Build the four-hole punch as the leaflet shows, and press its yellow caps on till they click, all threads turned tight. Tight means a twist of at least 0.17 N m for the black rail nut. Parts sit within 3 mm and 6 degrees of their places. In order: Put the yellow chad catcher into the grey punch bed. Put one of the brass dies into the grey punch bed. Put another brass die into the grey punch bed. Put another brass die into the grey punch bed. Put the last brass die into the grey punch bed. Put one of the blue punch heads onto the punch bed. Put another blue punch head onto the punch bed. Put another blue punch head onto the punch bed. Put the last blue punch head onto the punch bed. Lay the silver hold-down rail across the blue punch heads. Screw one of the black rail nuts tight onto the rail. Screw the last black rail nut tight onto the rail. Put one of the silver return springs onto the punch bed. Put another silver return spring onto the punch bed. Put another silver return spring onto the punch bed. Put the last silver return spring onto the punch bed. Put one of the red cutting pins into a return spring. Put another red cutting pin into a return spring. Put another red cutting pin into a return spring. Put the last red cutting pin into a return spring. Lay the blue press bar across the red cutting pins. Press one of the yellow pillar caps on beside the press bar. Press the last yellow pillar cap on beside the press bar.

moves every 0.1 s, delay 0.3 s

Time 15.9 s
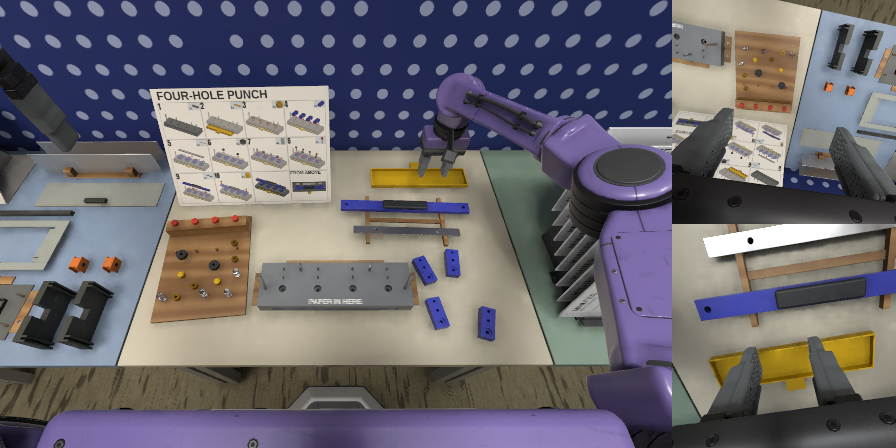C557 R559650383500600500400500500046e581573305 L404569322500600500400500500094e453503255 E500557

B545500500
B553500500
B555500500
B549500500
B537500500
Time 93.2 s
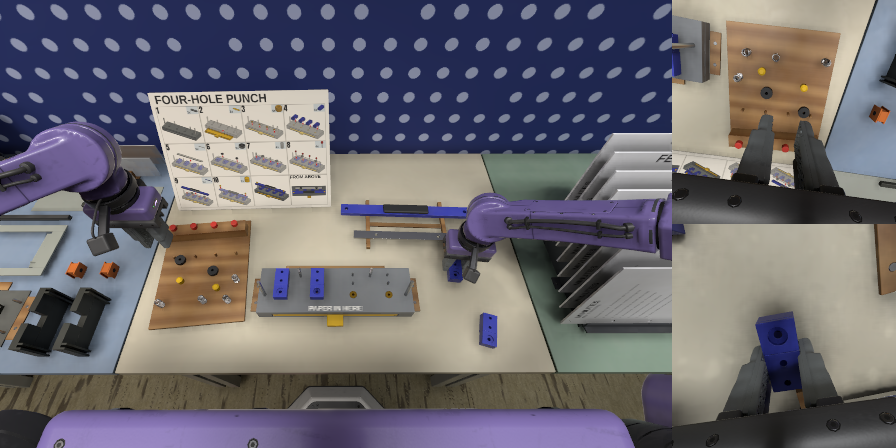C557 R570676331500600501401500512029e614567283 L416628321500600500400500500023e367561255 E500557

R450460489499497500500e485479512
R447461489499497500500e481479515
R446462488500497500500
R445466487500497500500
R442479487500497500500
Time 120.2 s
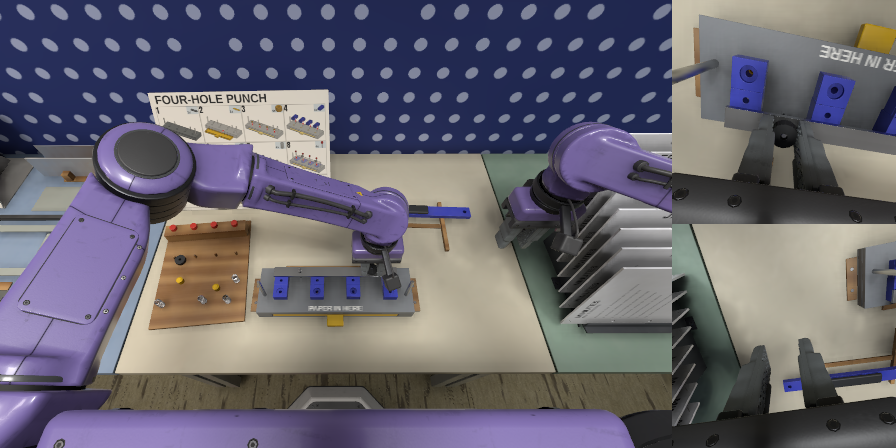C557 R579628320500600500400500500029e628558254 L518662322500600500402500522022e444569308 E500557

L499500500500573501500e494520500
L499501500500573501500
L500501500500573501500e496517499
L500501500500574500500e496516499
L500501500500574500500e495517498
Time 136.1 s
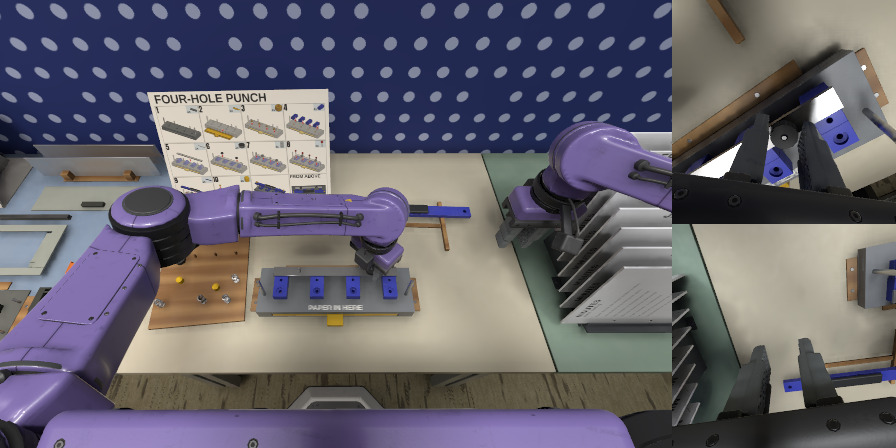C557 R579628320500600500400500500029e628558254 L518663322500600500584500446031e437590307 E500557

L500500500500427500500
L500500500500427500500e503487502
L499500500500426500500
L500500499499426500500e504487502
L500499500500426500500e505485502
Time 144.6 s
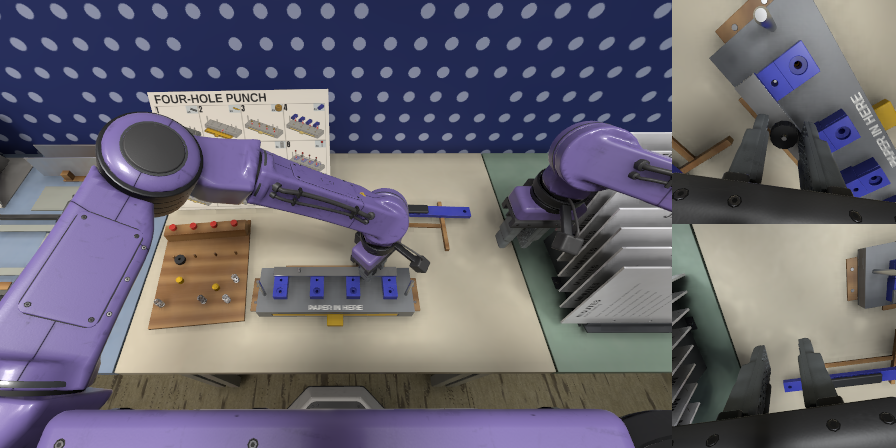C557 R579628320500600500400500500029e628557254 L518663322500600500433500425031e448563307 E500557

hold
L500500500500504500500
L500500500500523500500
L500500500500546500500e490513503
L500500500500563500500
L500500500500569500500e487522504
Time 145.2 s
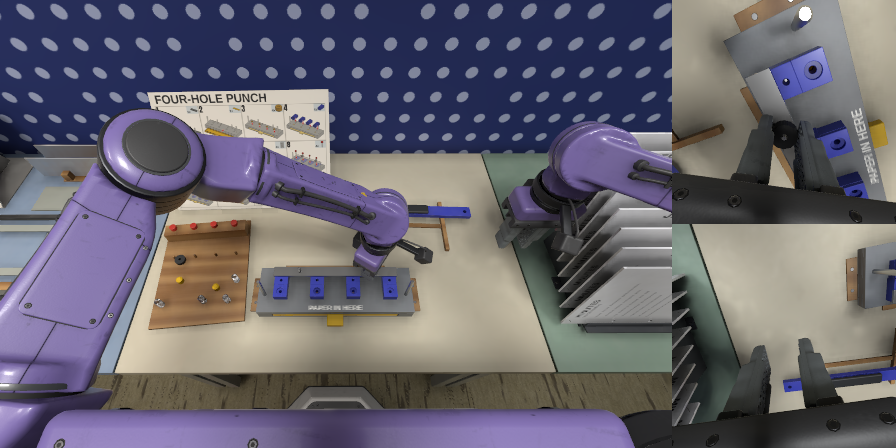C557 R579628320500600500400500500029e628557254 L518663322500600500443500418024e449562307 E500557

L500500500500570500500
L500500500499570500500e488519502
L500500500499571500500e490519501
L500500500500571500500
L500500500500570500500e491517500
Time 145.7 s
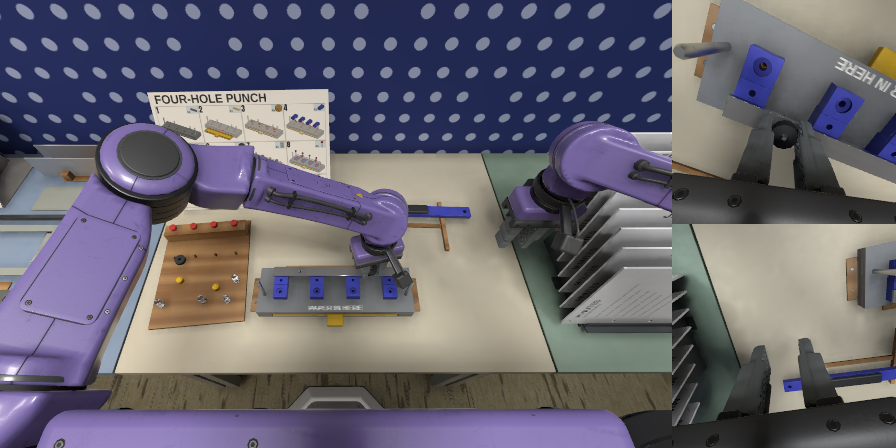C557 R579628320500600500400500500029e628557254 L518664322500600501400500497024e444570308 E500557

Re501502499 L500500500500570500500e491518499
L500500500500570500500
L500500500500571500500e493516499
L500500500500571500500
L500500500500571500500e494517498
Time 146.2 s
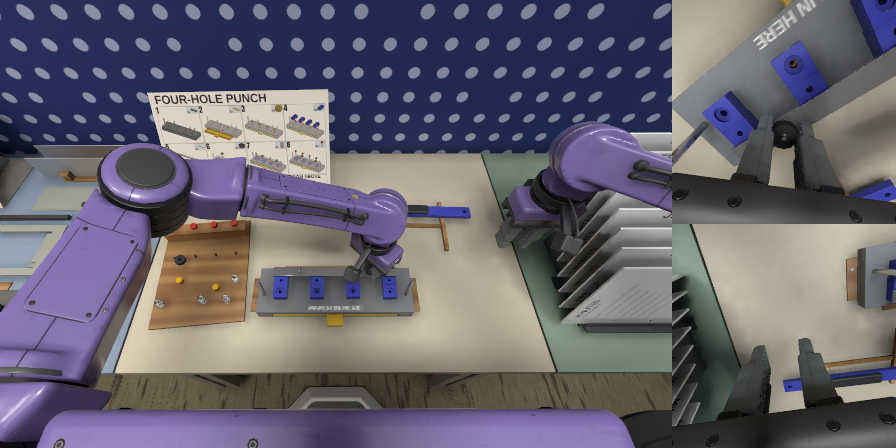C557 R579628320500600500400500500029e628558254 L518664322500600500447500585024e441577309 E500557

L500500500500570500500
L500500500500570500500e496515498
L500500500500570500500
L500500500500571500500e498513498
L500500500500571500500e497514497
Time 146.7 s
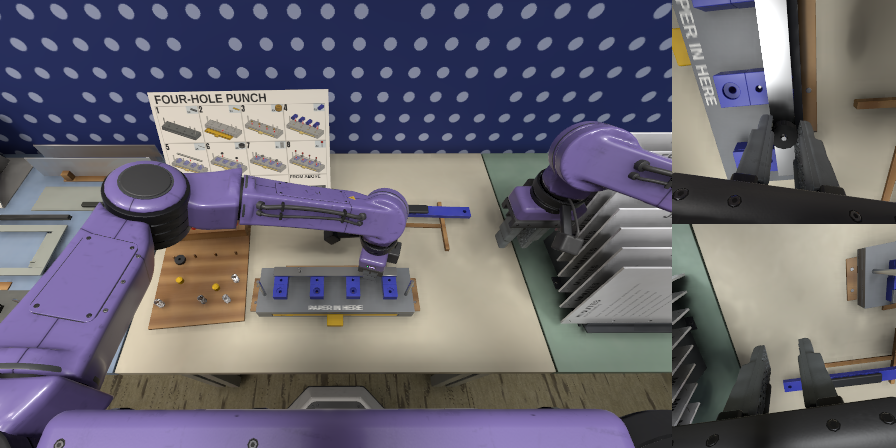C557 R579628320500600500400500500029e628558254 L518663322500600500547500588024e439583308 E500557

L500500500500567500500
L500500500500547500500
L500500500500525500500
hold
hold
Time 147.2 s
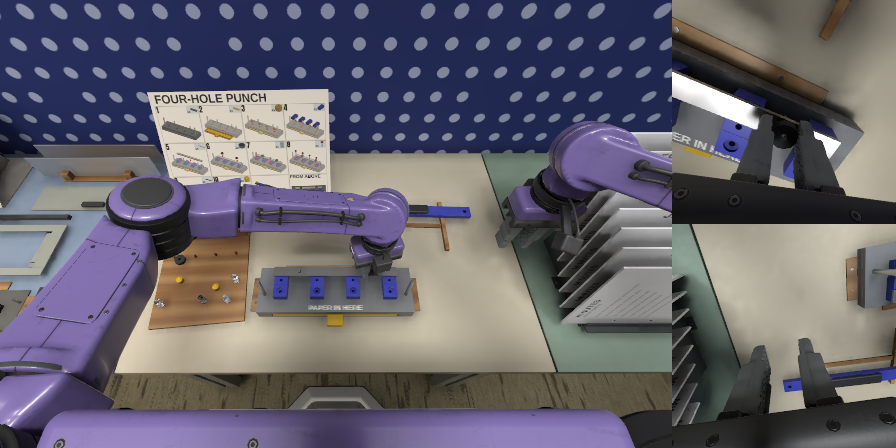C557 R579628320500600500400500500029e628558254 L518663322500600499600500506024e438588307 E500557

hold
L500500500500524500500e498508498
L500500500500548500500
L500500500500567500500e498512497
L500500500500572500500e498511497
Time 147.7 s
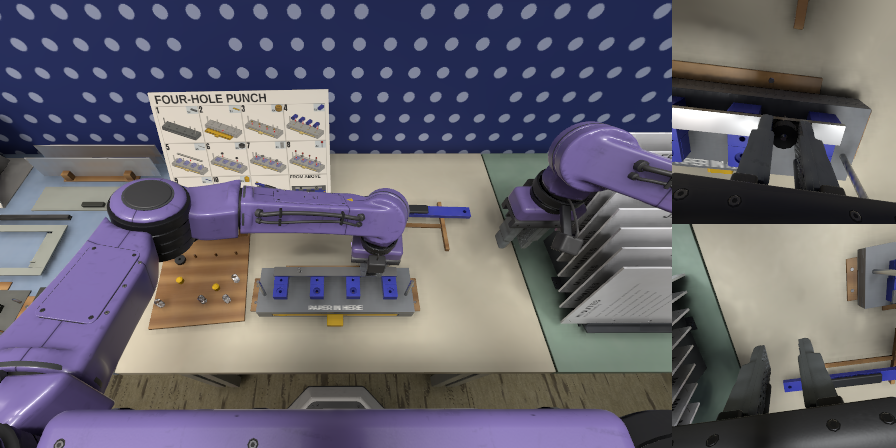C557 R579628320500600500400500500029e628558254 L518663322500600500600500493024e438588307 E500557

L500500500500574500500e499511497
L500500500500570500500e499510497
L500500500500550500500
L500500500500527500500
hold
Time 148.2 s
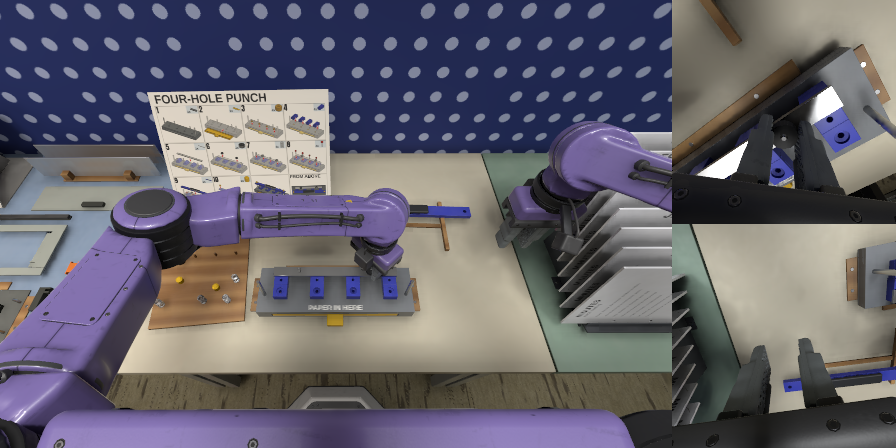C557 R579628320500600500400500500029e628558254 L518663322500600500560500420024e437592306 E500557

hold
hold
L499500500500501500510
L499500500500501500508
hold
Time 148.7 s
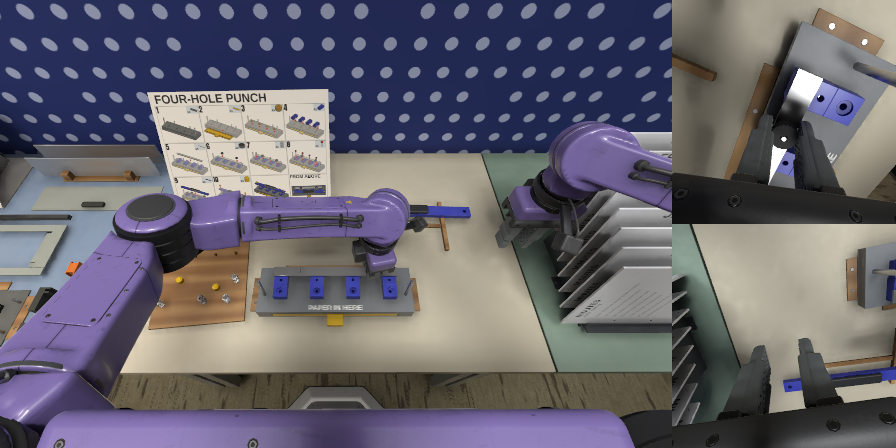C557 R579628320500600500400500500029e628558254 L518663322500600500520500402024e437594306 E500557

hold
L500498500
L500489500
L499480500500498500500
L491478501500488500500e489488503
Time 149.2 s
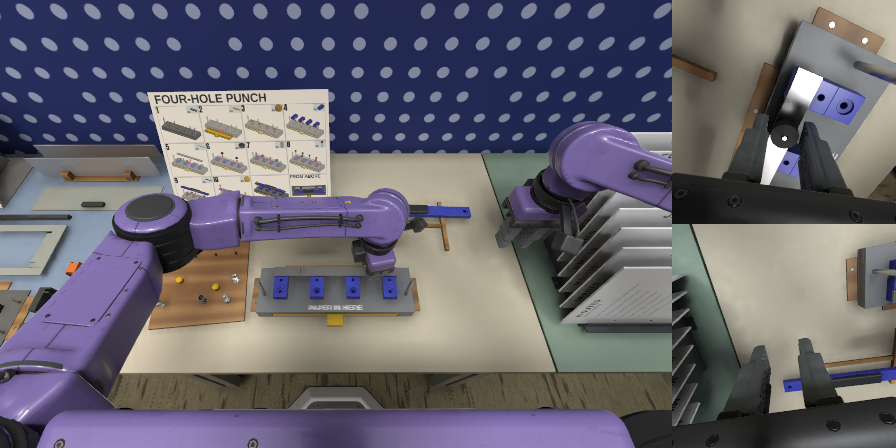C557 R579628320500600500400500500029e628558254 L518663322500600500519500402032e437594306 E500557

L481482501500474500500e479489502
L468490503500457500500e469488501
L459496505500444500500e462486499
L453500506500436500500e459485497
L451500506500432500500e457485494
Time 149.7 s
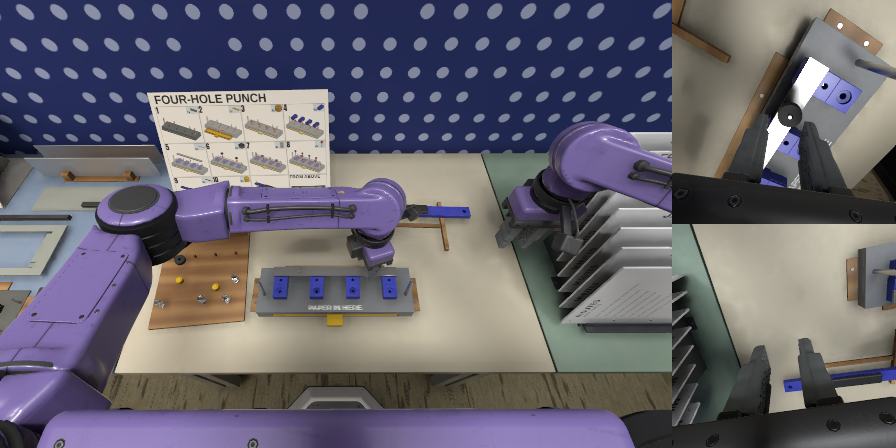C557 R579628321500600500400500500029e628558254 L514656322500600500536500407032e433590307 E500557

L451500505500431500500e458485492
L451500505499431500500e458486489
L450501505499431500500e460486487
L450501505499431500500e461485485
L450502505500431501500e462486483
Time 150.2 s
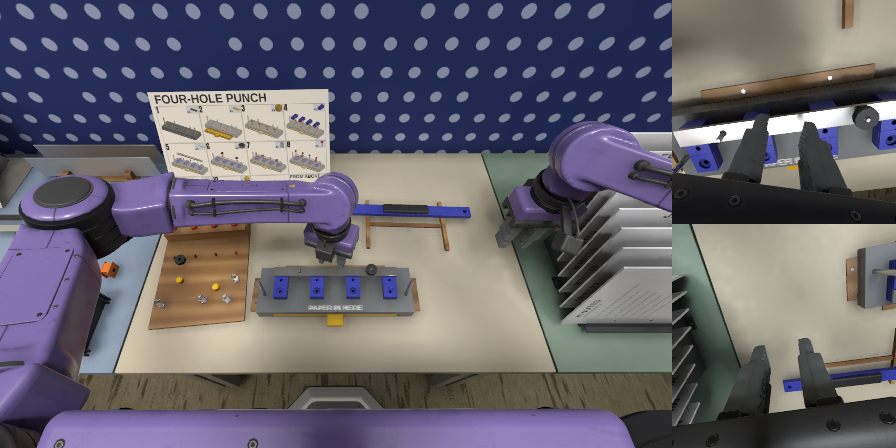C557 R579628320500600500400500500029e628558254 L492656325500600500599500486032e412583304 E500557

L451503506500432501500e465488482
L451505506499432500500e467492480
L451507506499432500500e469494479
L451508505499431500500e469494477
L451509505500431500500e472495477
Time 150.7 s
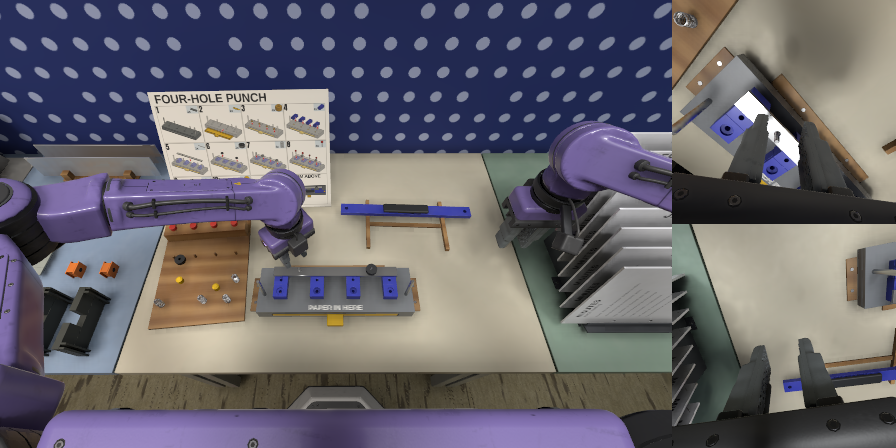C557 R579628320500600500400500500029e628558254 L473657327500600500571500570032e399578299 E500557

L450509505500431500500e473494476
L450509506500431500500e476497476
L451509505499431500500e478499476
L451509505499432500500e480497477
L450510505500432500500e482499477
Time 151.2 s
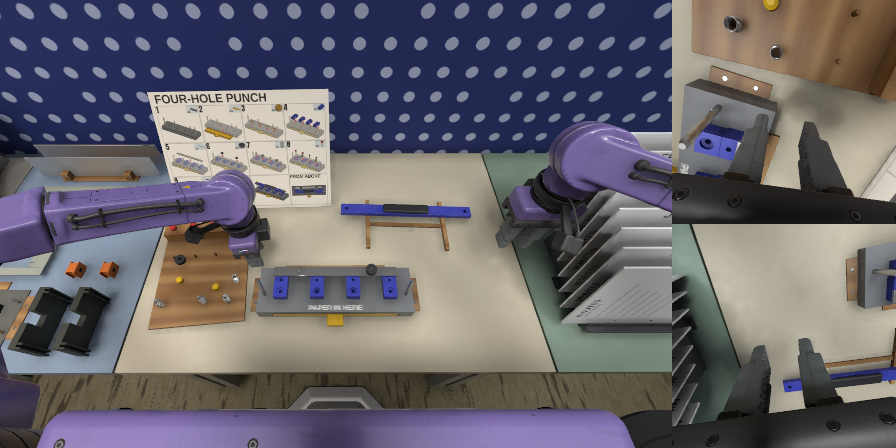C557 R579628320500600500400500500029e628558254 L452660330501600500477500597032e386576289 E500557

L450509506500432501500e484498479
L451509506500431501500e485498479
L451509506500431500500e487500480
L451509505500431500500e488499481
L451509505500433500500e490499483
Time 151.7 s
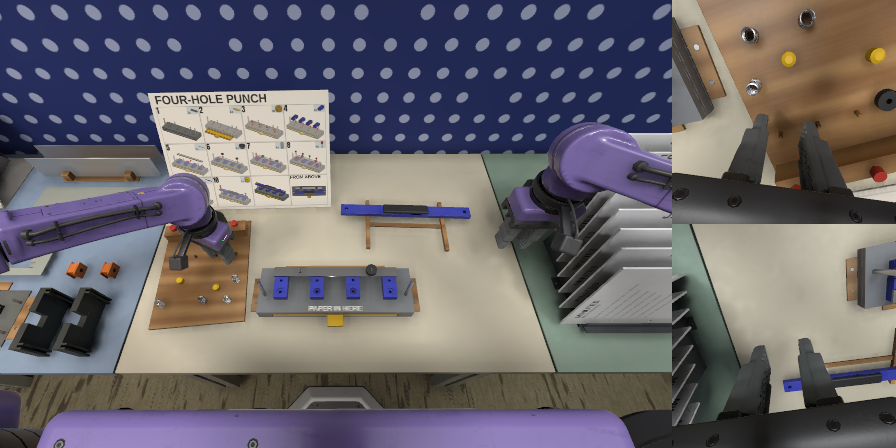C557 R579628320500600500400500500029e628558254 L428665333500600500402500521032e376575277 E500557

L454508505500437500500e492501485
L459507505500444500500
L469505503500456500500
L478504502500469500500
L488502502500483500500
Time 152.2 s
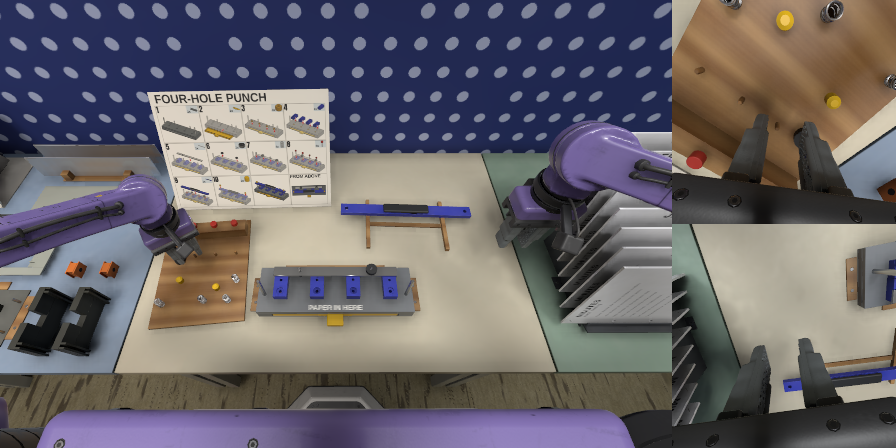C557 R579628321500600500400500500029e628558254 L410668335500600500422500437032e372575271 E500557

L495501501500492500500
hold
hold
hold
L500508499500497500500
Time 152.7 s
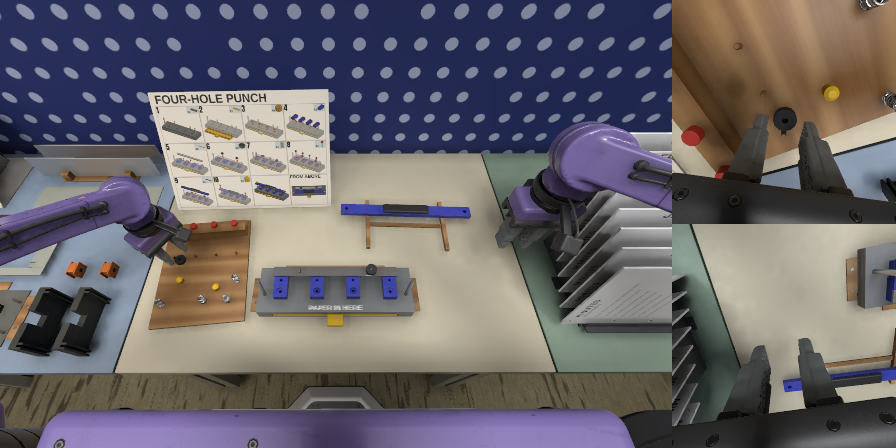C557 R579628320500600500400500500029e628558254 L403670336500600500450500413032e371575269 E500557

L500515499500494500500
L500520498500494501500
L501518499
L500512500
L500506500500499500500
hold
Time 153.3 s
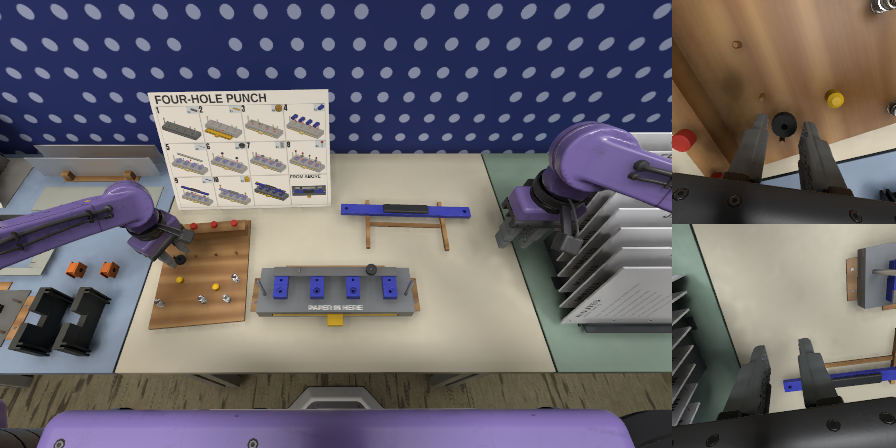C557 R579628320500600500400500500029e628558254 L403674335500600500455500411032e372576271 E500557

hold
hold
L500500500500500500468
hold
hold
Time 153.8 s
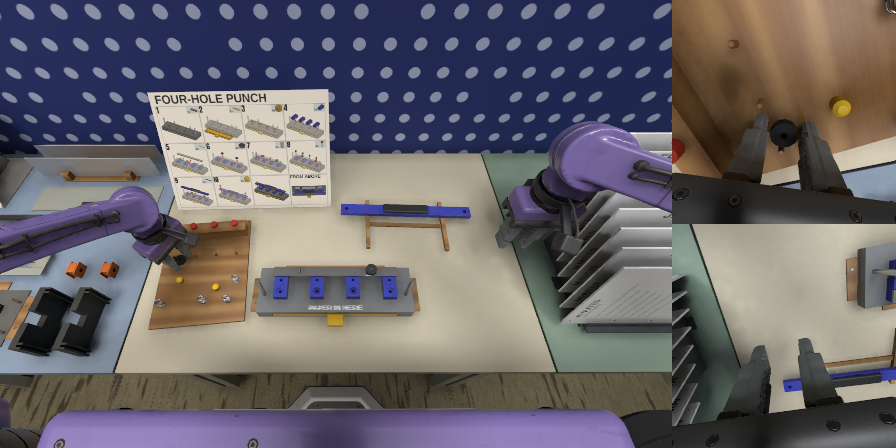C557 R579628320500600500400500500029e628558254 L403677335500600500456500410032e373577271 E500557

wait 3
L500490500
L502482499
L513476498
L528477495500501500500e499497498
L544480493500502500500e503498506
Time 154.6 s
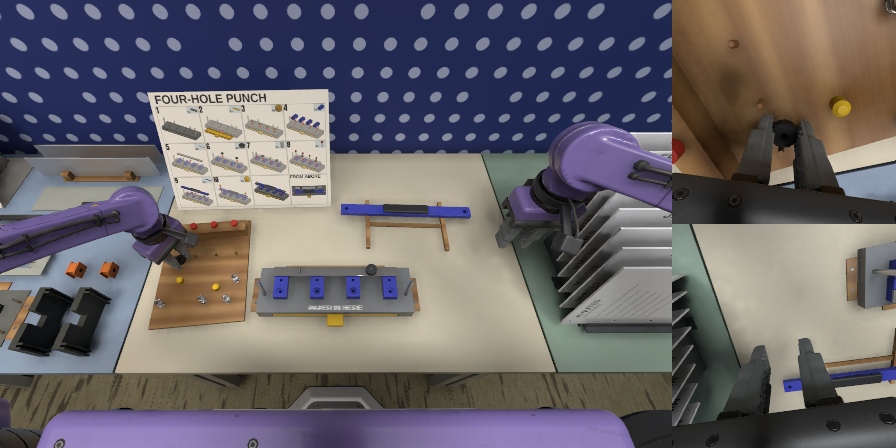C557 R579628320500600500400500500029e628558254 L403676335499600500456500410023e372576271 E500557

L555484491500503500500
L561485490500504500500
L563486489500504500500
L563486489500504499500
L563486489500503499500e521495529
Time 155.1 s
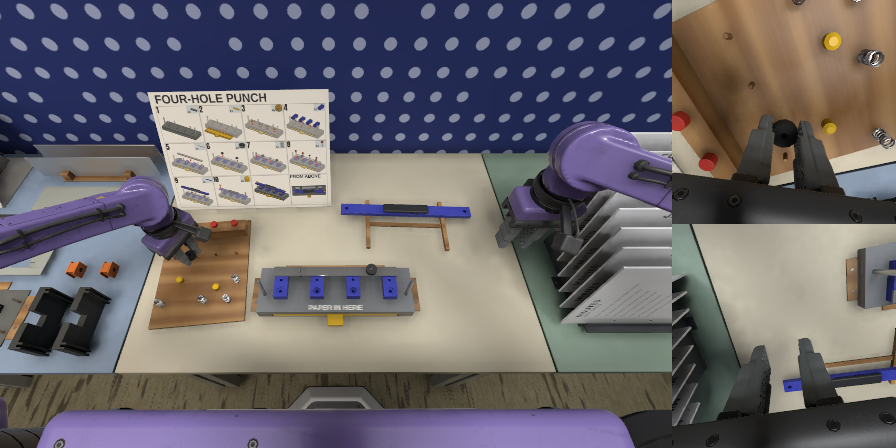C557 R579628321500600500400500500029e628558254 L415667333499600500455500411023e373574272 E500557

L563486489500503499500e524495530
L563486489500503500500e527495531
L563486489500504500500e531493532
L563486489500504500500e535494532
L561486490500504499500
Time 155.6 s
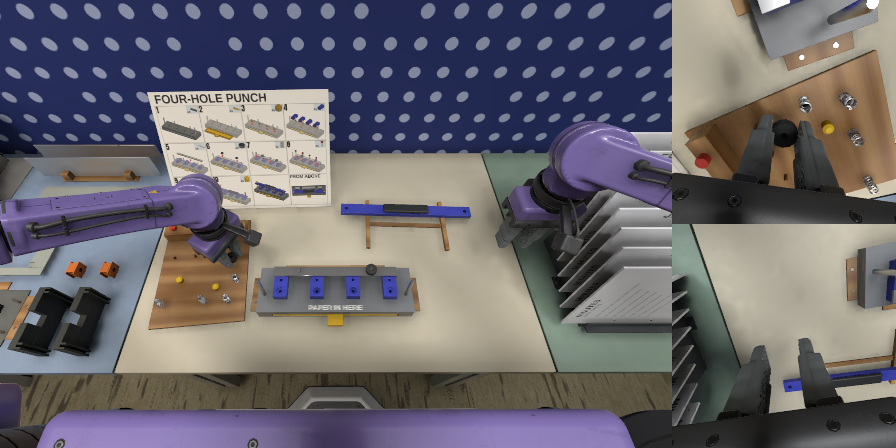C557 R579628320500600500400500500029e628558254 L442661329500600501450500413023e380571283 E500557

L557487490499503499500
L547489492500503499500
L535492494e525497515
L520495496
hold
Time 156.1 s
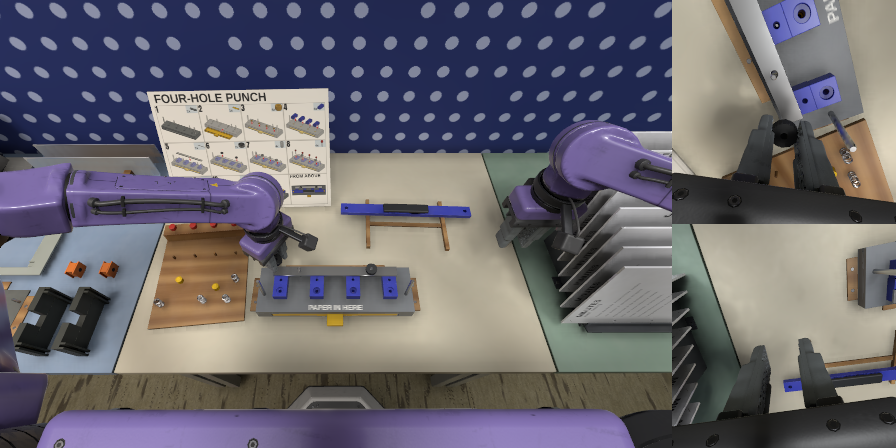C557 R579627320500600500400500500029e628558254 L468655324499600500445500416023e396568297 E500557

hold
hold
hold
L500507500
L500513500
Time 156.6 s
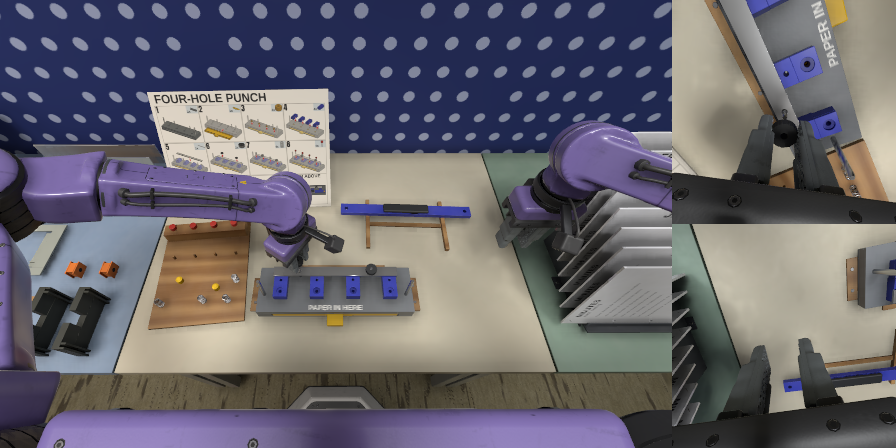C557 R579628320500600500400500500029e628558254 L478653322500600501444500417023e402567301 E500557

L500517499
L500515500
L500513499
L500511500
L500510500
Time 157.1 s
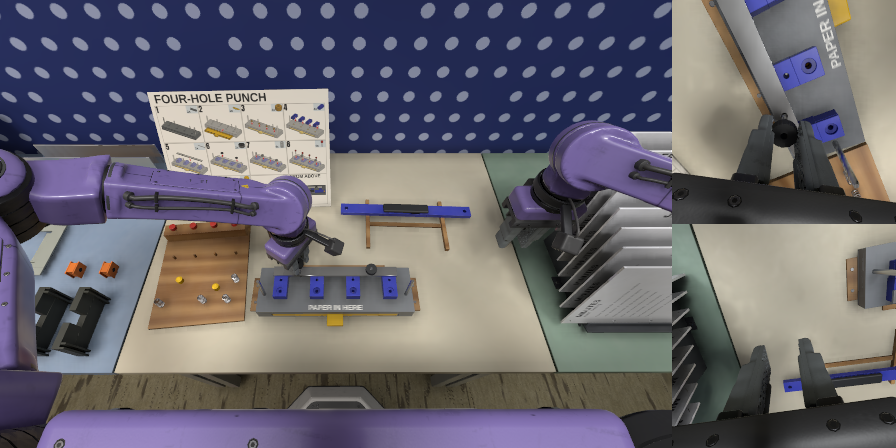C557 R579628320500600500400500500029e628558254 L478656322500600501444500417023e403569301 E500557

L500509500e501507502
L500506500e501506500
Le500504500
L500501500500500500500
hold
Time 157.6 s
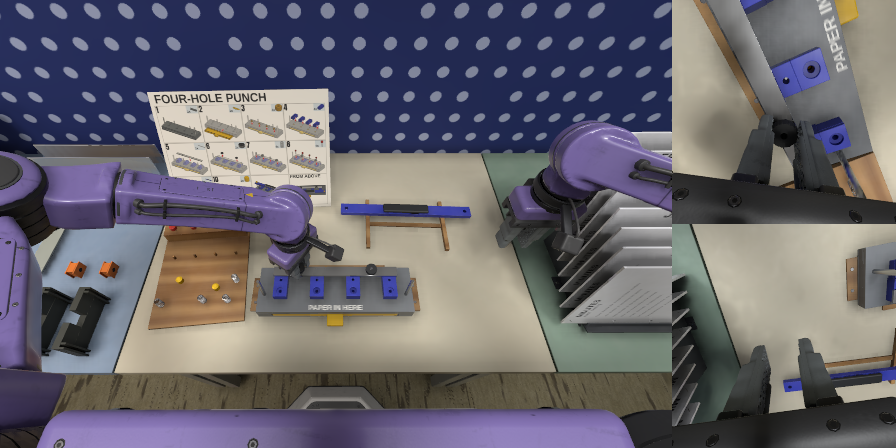C557 R579628320500600500400500500029e628558254 L478661322500600500444500417023e404571302 E500557

hold
L500501500500524500500e498504499
L500501500500549500500e496507498
L500501500500568500500e497510498
L500501500500573500500e495512497
L500501500500574500500
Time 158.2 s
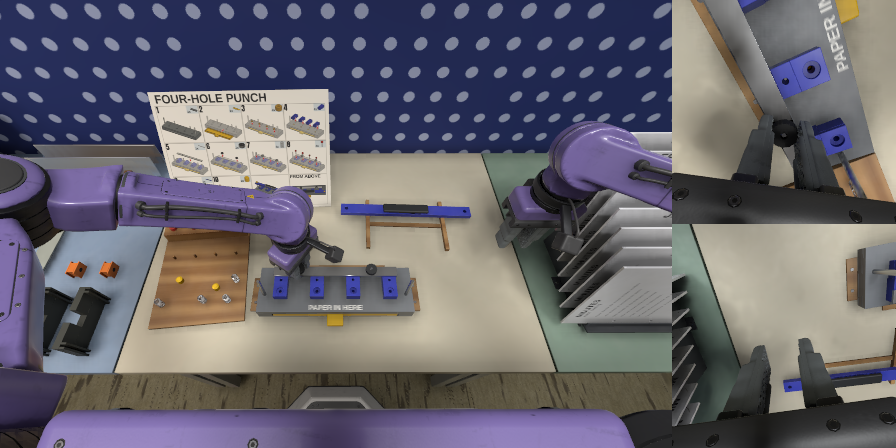C557 R579628321500600500400500500029e628558254 L478662322500600500440500420023e404572302 E500557

L500501500500574501500e498512498
L500501499500574501500
L500501499500574501500e496511497
L500501499500574500500
L500501499500574500500e497511497
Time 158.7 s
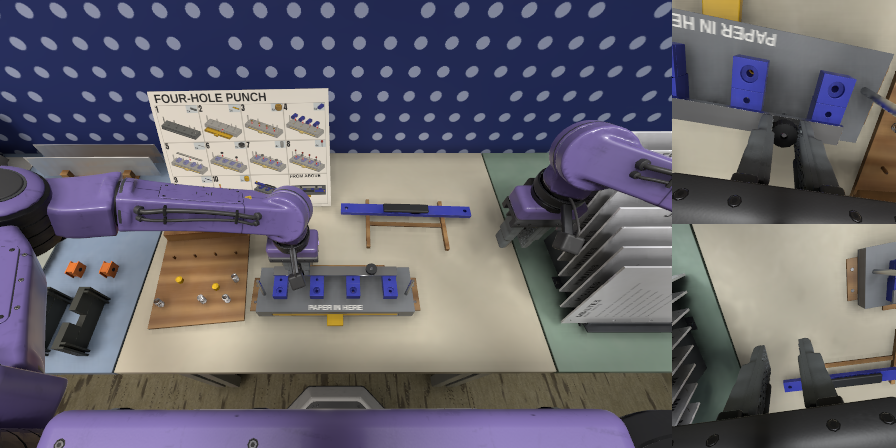C557 R579627321500600500400500500029e628558254 L478662322500600500401500511023e402576301 E500557

L500501499500574500500
L499501499500573500500e498511497
L499501499501573500500
L499501500501573500500e498510497
L499501500501574500500e498510497
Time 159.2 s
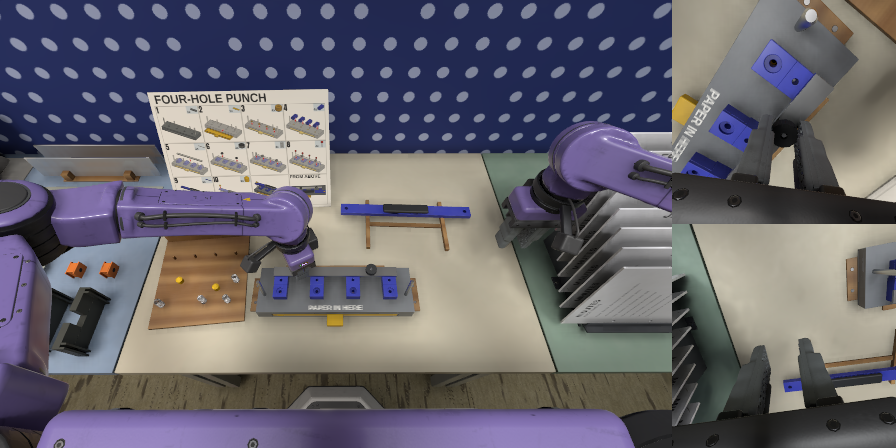C557 R579628320500600500400500500029e628558254 L478662322501600500465500594023e401580299 E500557

L499501500501574500500
L499501500501574500500e498509497
L499501500501574500500
L499501500500574500500e499510497
L499501500500573500500
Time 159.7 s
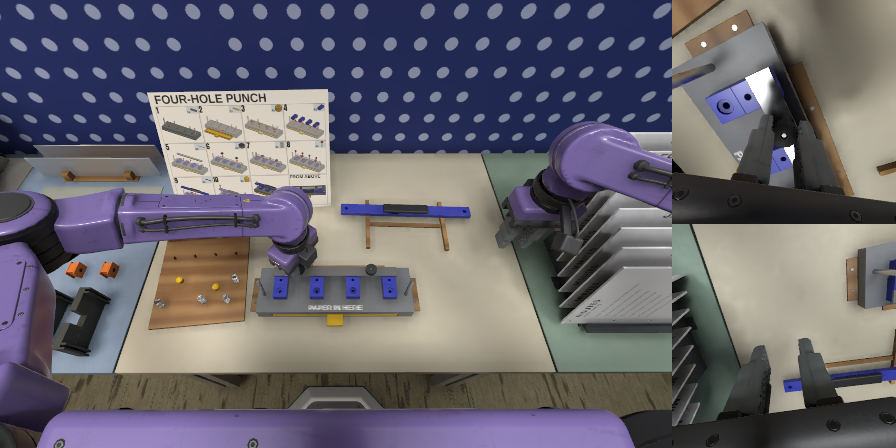C557 R579628320500600500400500500029e628558254 L478662322500600500566500575023e400584298 E500557

L499501500500573500500e499510497
L499501500500573500500
L499501500500574500500e499510497
L499501500500570500500
L500501500500550500500
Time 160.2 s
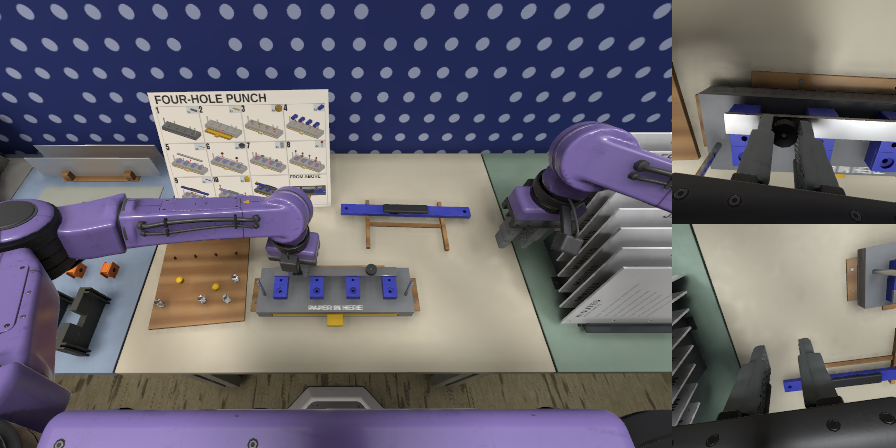C557 R579628321500600500400500500029e628558254 L478662322500600500597500476023e400587298 E500557

hold
hold
hold
hold
L500501500500500500510
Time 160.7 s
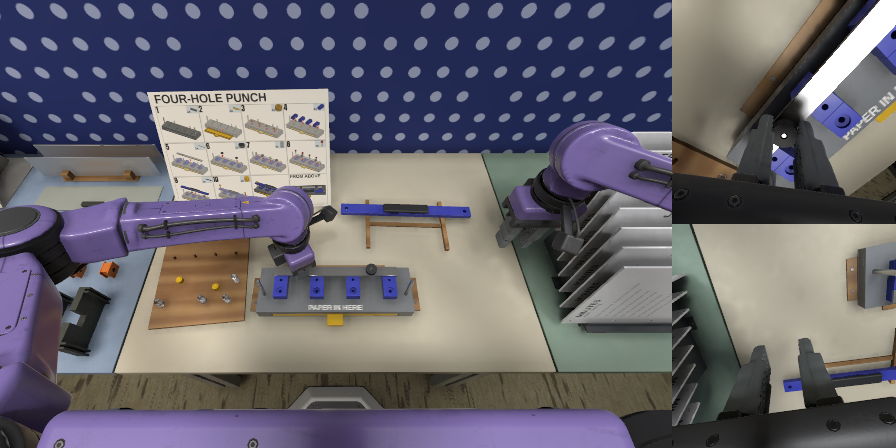C557 R579628321500600500400500500029e628558254 L478662322500600500545500411023e400589297 E500557

L500501500500500500508
hold
hold
L500499500500496500500
L500499500500476500500e499501499
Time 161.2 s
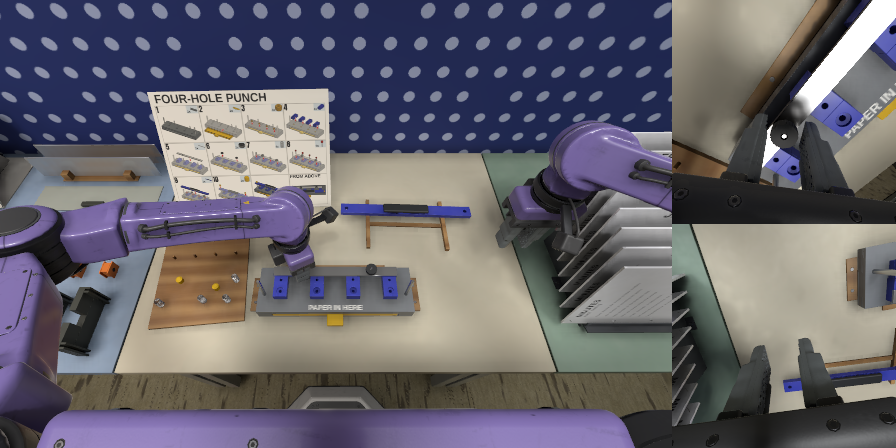C557 R579628320500600500400500500029e628558254 L478662322500600500543500410033e400589297 E500557

L500500500500452500500
L500500500500435500500e500496501
L500500500500428500500
L500500500500427500500e501494502
L500500500500426500500
L500500500500427500500e501494502
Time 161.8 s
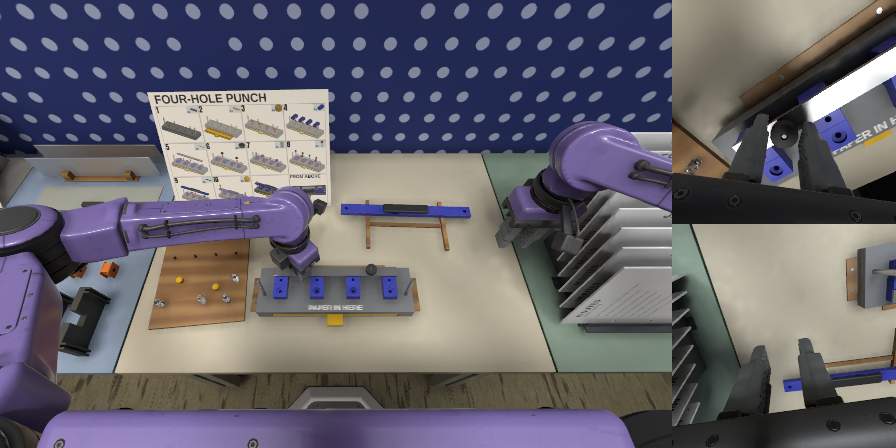C557 R579628320500600500400500500029e628558254 L478662322500600499578500437031e400588297 E500557

L500499500500427500500e501493502
L500500499500427500500
L500499500500426500500e501493502
L500500500500426500500
L500500500500426500500e502495502
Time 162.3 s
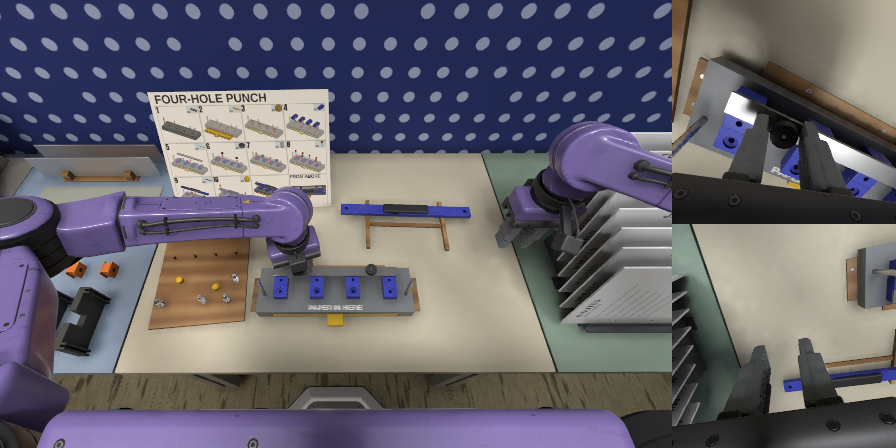C557 R579628320500600500400500500029e628558254 L478662322500600500592500539031e400585298 E500557

L500500500500427500500
L500500500500427500500e501493502
L500499500500427500500
L500500499499426500500e501492502
L500499500500426500500
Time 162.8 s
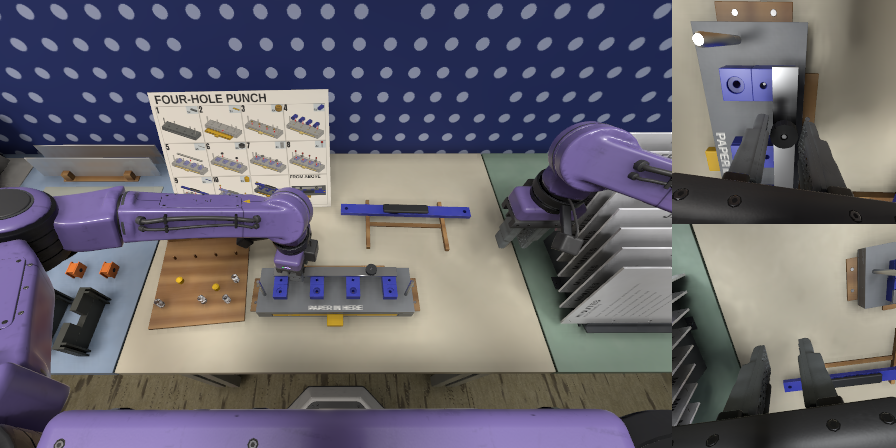C557 R579628320500600500400500500029e628558254 L478663322500600500507500600031e401582299 E500557

L499500500500426500500e502492502
L500500500500427500500
L499500499500427499500e501493501
L500499500500427499500e503491502
L500500500500426499500e501493501
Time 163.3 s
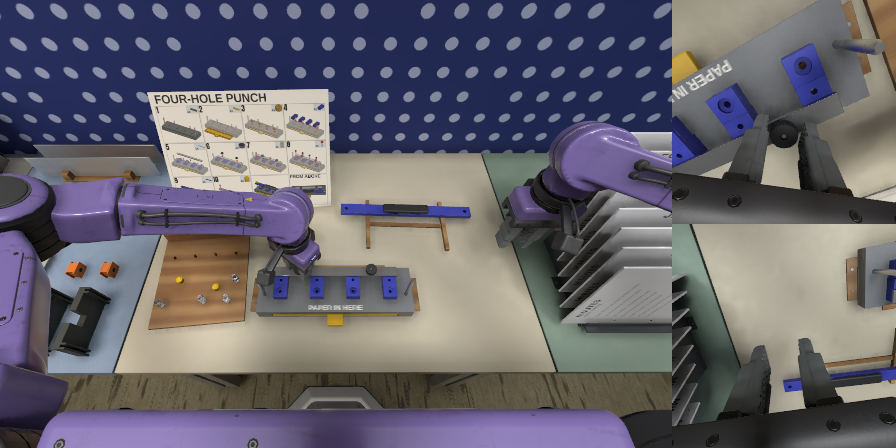C557 R579628320500600500400500500029e628558254 L478662322500600501415499552031e402578300 E500557

L500500500500426500500
L500500500500430500500e504493502
L500500500500451500500
L500500500500474500469
hold
